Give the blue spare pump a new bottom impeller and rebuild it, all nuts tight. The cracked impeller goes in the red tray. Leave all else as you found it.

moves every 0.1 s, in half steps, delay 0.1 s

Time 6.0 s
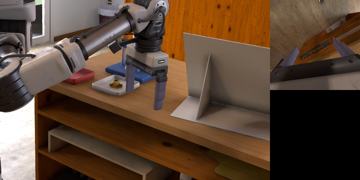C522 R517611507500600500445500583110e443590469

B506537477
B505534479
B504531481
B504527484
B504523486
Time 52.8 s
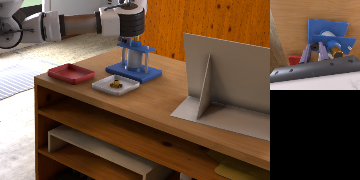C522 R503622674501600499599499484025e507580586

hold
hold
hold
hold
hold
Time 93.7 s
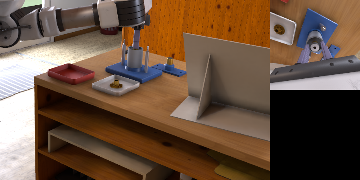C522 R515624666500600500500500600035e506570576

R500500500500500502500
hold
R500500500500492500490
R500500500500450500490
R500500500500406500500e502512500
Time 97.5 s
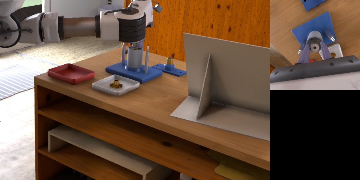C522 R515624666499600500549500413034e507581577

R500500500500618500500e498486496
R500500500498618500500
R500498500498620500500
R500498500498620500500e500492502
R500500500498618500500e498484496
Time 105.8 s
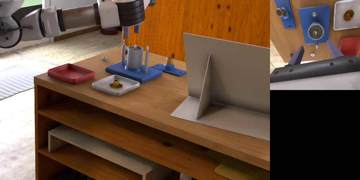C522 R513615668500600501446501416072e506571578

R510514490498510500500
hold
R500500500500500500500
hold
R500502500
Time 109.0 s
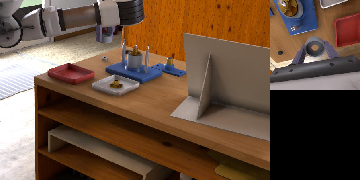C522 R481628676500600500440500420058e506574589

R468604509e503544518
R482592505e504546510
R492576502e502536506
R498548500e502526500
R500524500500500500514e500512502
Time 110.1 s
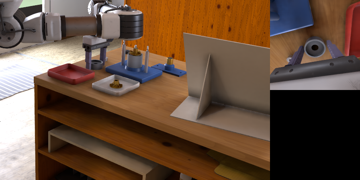C522 R476652677500600500440500420072e506585592

hold
R500486500
R502468500
R504440498
R508416496500500500460e498458490
R524402493e496448486
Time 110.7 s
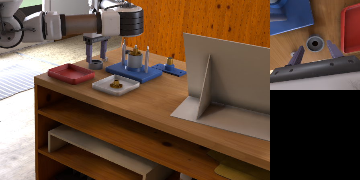C522 R477639677500600500440500420072e506579591

R542400489e497452478
R563412484e497460472
R579426478
R591444475
R599460473
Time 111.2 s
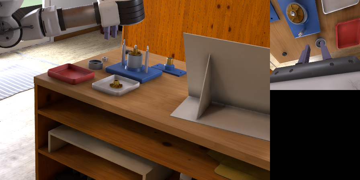C522 R495617672499600500440500420032e505570582

R599480473e501496470
R589498477e501500476
R563512484
R534518491
R512514496
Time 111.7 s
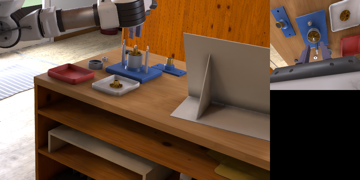C522 R514617666499600500440500420032e506571577

hold
hold
hold
R500510500
R500522500
R500540500
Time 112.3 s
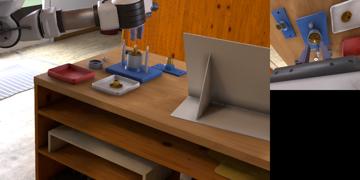C522 R515618666500600500440500420032e506572577

R500550500e504522496
R500542500e502514494
R500526500500498500468
R500514500
hold
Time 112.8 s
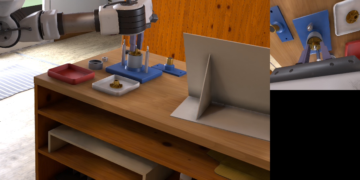C522 R515629666500600500441500420032e507577576

hold
R500500500
hold
hold
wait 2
R500486500
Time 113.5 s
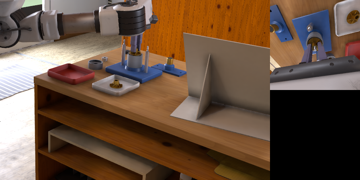C522 R515629666500600500441500420018e507577576

R500468500
R500442500
R500422504e492458508
R493428522
R489448546
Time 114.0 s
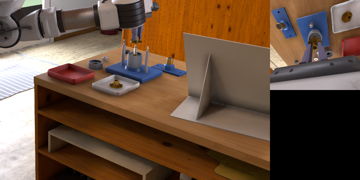C522 R515615667500600500441500420018e506571577

R482484573
R475514595e487502590
R473538601e483512594
R475552597e481524587
R477568587e482538579
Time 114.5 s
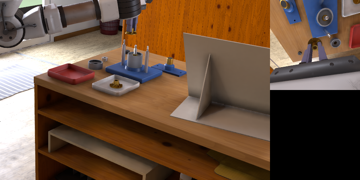C522 R509616689499600499441499419018e503569598

R480580577e480540569
R484592564e482548557
R489598548e487554540
R493592528e493548520
R498578512e496536508
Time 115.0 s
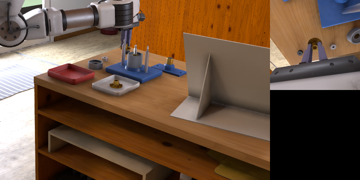C522 R504642707500600499441499419018e497584617

R500552504
R500526500502502500514
R500508500
R500506498500500500500
hold
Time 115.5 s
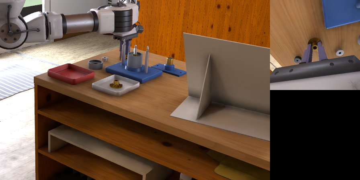C522 R504650708500600500440500420032e497587617

hold
hold
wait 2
R500486500
R500466500
R500438496
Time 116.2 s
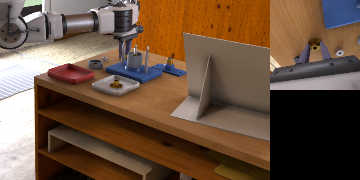C522 R504649708500600500440500420032e497587617

R504416488500500500540e502458488
R509404470e507444472
R514404450
R518416431
R523432415
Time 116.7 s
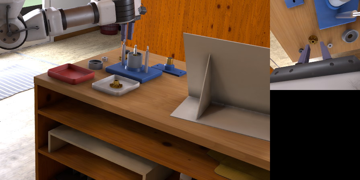C522 R506624699500600501440501420042e500574607

R525450401e523470405
R527466395
R527484399
R523502409e511500410
R516514436e506504438
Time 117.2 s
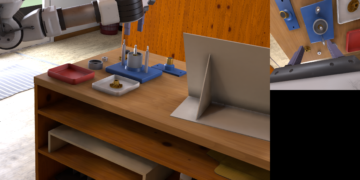C522 R513614673500600501440501420072e505570581

R509518466
R502514488
hold
hold
R502510500
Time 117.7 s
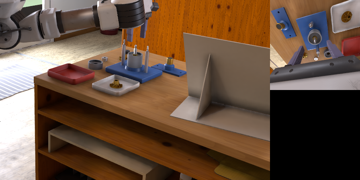C522 R515617666500600500440500420072e506571577

R502524500
R500544500
R500558500
R500566500e504524494
R500562500e504526498
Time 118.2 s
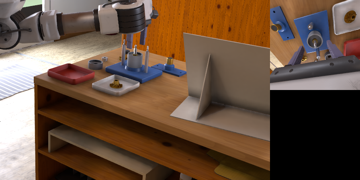C522 R515628666499600500440500420072e507577576

R500546500e502520496
R500528500500500498474e502516502
R500512500e500504498
R498506500e500500498
hold
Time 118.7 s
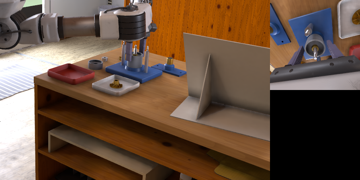C522 R515637666500600500440500420070e507581576

hold
hold
hold
hold
R500484500
R500462500
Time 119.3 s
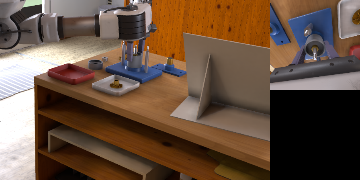C522 R515636666500600500440500420058e507580576

R500428500
R502402504e492450508
R506392514e489444524
R509400532e487450544
R518436567e486470578
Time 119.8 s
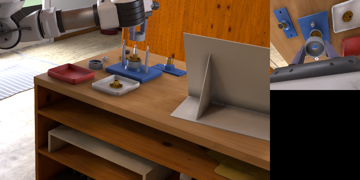C522 R516611670500600500440500420058e505568581

R527476597e483492608
R531522609500500500500e479512613
R529558605
R525584589
R522600575
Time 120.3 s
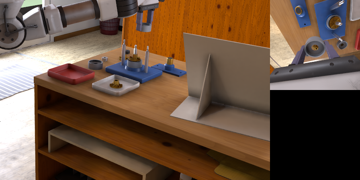C522 R523618696499600500440499420058e499573610

R518614557e482556553
R513620540e487556536
R507612522e493554518
R504598510e498550506
R502566504e500536504
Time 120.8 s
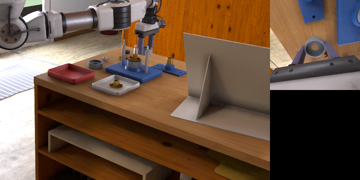C522 R526647705500600500440500420058e496587620

R500534502500500500514e498518500
R500516500e504506500
R500508498
hold
R500500500
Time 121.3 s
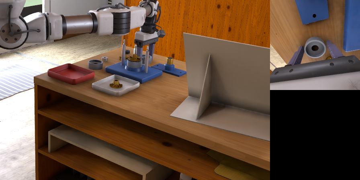C522 R526652705500600500440500420072e496590620

hold
hold
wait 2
R500488500
R500470498
R500442496
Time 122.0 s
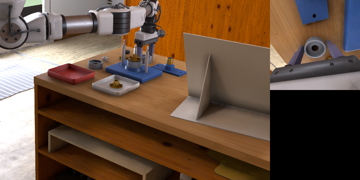C522 R526650705500600500440500420072e496588620

R496420490500500500460
R491412470e515452462
R486412448e524446437
R482422429
R476432417
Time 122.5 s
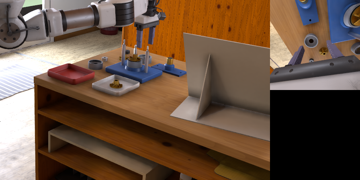C522 R523628697501600500440501420058e501576607

R475444409
R475454403
R473468405e513480402
R477484415e507484412
R484500441
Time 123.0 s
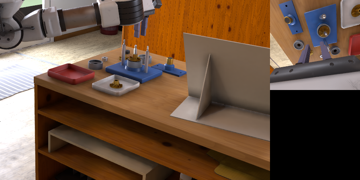C522 R517616675501600500440501420032e505571586

R491512468
R494512488
R498504496
R500500498500500500500
hold
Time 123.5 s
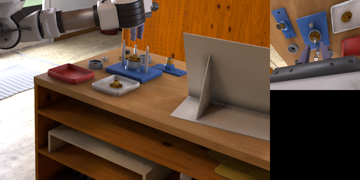C522 R515617666500600500440500420032e506571577

R500502500
R500516500
R500534500
R500558500
R500574500e506534498
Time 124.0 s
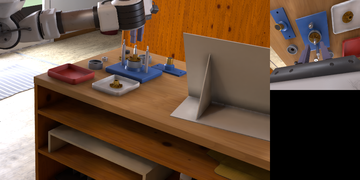C522 R515622666500600500440500420032e507575576

R500564502e504526498
R500542500500500500468e502516498
R500522500
R500508500
hold
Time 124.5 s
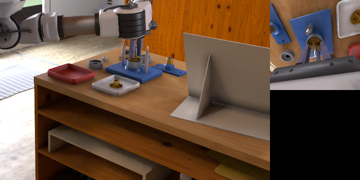C522 R515635666500600500440500420029e507580576

hold
hold
hold
hold
R500482500
R500460500
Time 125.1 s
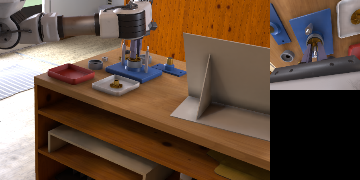C522 R515634666500600500440500420018e507579576

R500426500
R502402498e492450506
R514396494e490446506
R534410489e490456502
R569450478e494478496
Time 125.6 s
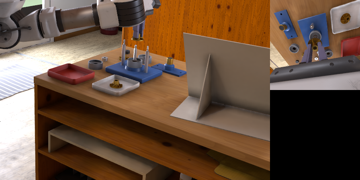C522 R518610665500600500440500420018e505568577

R599492469e500502492
R609530465e506524494
R607554465e506530494
R599572467
R589584471
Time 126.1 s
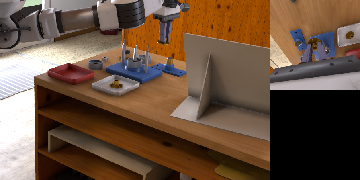C522 R546618656499600500440499420018e506573576

R575598476
R561608482e506550506
R538606489e504546504
R520594495502500498500
R508564498
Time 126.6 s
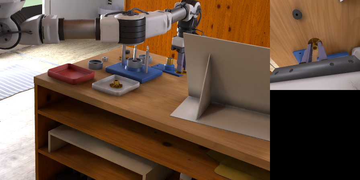C522 R559642651500600500440499420018e508584577

R502534498500500500514
R500514500
R500506502
hold
hold
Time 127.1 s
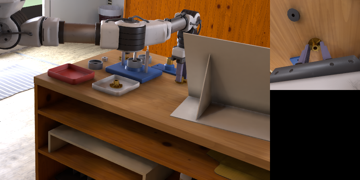C522 R560650651500600500440500420032e508590577

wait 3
R500486500
R498466500
R494436502e498462498
R486412504500500500540
R466402511
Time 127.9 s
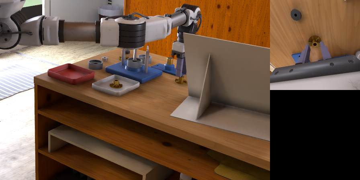C522 R559640651500600500440500420032e507583577

R443408518
R421424526e494454490
R405440531
R395458533
R393474535
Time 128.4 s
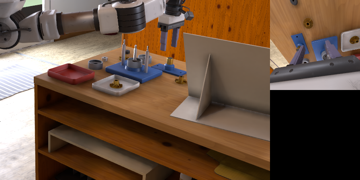C522 R540618658500600500440500420072e506573574

R397486535e498486510
R405496531e498488512
R431506522500500500500
R460512515
R482508507
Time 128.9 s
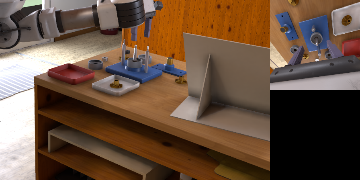C522 R517616665501600500440501420072e506571576

hold
R500500500
hold
R500504500
R500516500
R500532500
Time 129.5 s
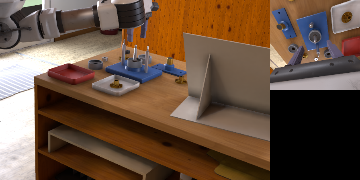C522 R515618666500600500440501420072e506572576

R500554500
R498574500e506534500
R498582502e504534496
R500578500e504534496
R500560500
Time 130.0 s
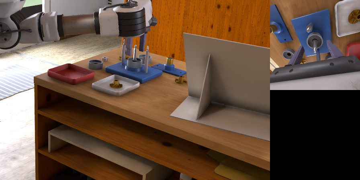C522 R515636666500600500440500420072e507581576

R500538500500500500474
R498520500
R500508500
hold
hold
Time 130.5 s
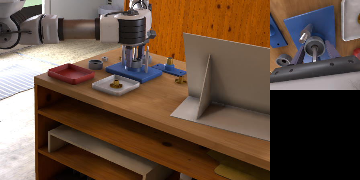C522 R515643666500600500440500420058e508584576

hold
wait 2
R500486500
R500468500
R500438500
R502414500e494452502
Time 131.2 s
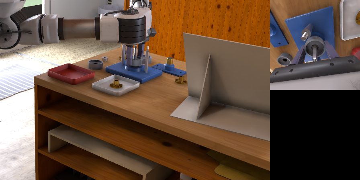C522 R515638666500600500440500420058e507581576

R500404500e492444504
R502406496
R517430480
R533458457
R552484434e498494448
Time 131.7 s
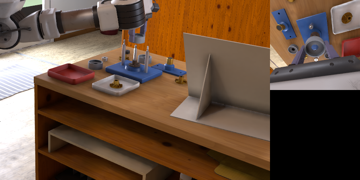C522 R517616663500600500440500420058e506571573

R565502418e496502434
R569522414e496514434
R565540418e496526438
R556562428e496536444
R546582439e495542452
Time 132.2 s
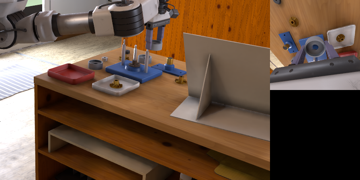C522 R534621641500600500440500420058e505576555

R533596457e497546466
R523602473500500500500e499550478
R512594484
R506578494
R500550498
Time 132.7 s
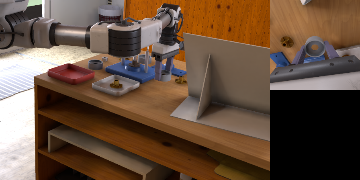C522 R541644633500600500440500420058e504587550

R500526500500500500514
R500510500
R500504500
R500504500
hold
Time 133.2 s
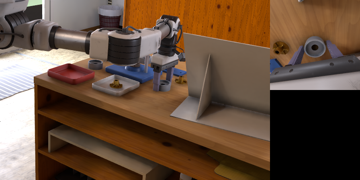C522 R541652632500600500440500420072e504591550

hold
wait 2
R500486500
R500466500
R498438502e500462502
R494416508500500500460e500450506
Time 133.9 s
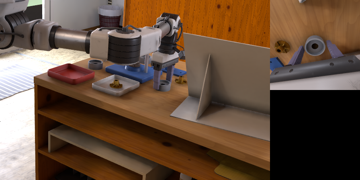C522 R541647632500600500440500420072e504587550

R483402522e501446518
R471404537
R456416555
R446432568
R440450578e506468564
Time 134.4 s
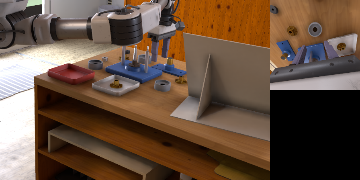C522 R535624640500600500440500420049e505577555

R435466584e504470568
R435482582e502480566
R442494574500500500500
R458504553
R477510531
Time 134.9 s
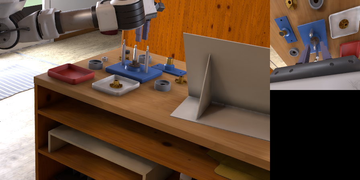C522 R517616663500600500440500420032e506571575

R490508514
hold
hold
hold
R500512500
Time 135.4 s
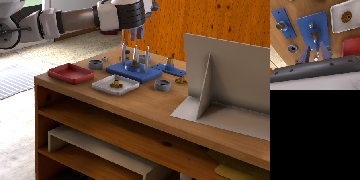C522 R515617666500600500440500420032e506572577

R500530500
R502552500e504522496
R500568500e504526492
R500574500
R500572500
